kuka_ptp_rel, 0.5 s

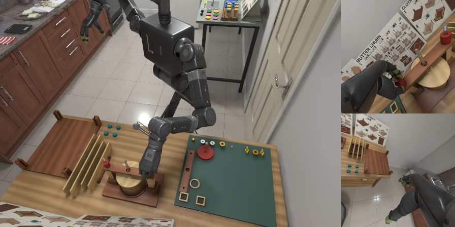R joints 40 115 -3 138 107 -72 44, 272 -318 437, 0 0 -100, 100 0 0, 96, tips 15 -12 123, 21 106 124, 4 106 125, -13 107 122, -28 104 102. L joints 28 42 0 96 29 -88 23, 510 459 201, 1 -1 -100, -92 -39 -1, 18, tips 14 -29 124, 24 -63 126, 6 -62 125, -10 -43 56, -22 -42 51. Torso joints 372. Base. Camera 696 861 1042, -42 -52 -74, -74 67 -4

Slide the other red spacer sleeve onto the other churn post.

L: PTP_REL {A1 -0.03, A2 0.03, A3 0.04, A4 0.07, A5 0.03, A6 -0.04, A7 0.01}
L: GRIP(28.1)
L: SET_thumb({thumb_x 0.1, thumb_y 10.7, thumb_z 1.2})
L: SET_index({index_x 0.6, index_y -11.0, index_z 0.8})
L: SET_middle({middle_x 0.0, middle_y -9.4, middle_z 0.7})
L: SET_ring({ring_x -0.8, ring_y -0.2, ring_z 2.2})
L: SET_little({little_x -0.2, little_y 0.5, little_z 1.5})
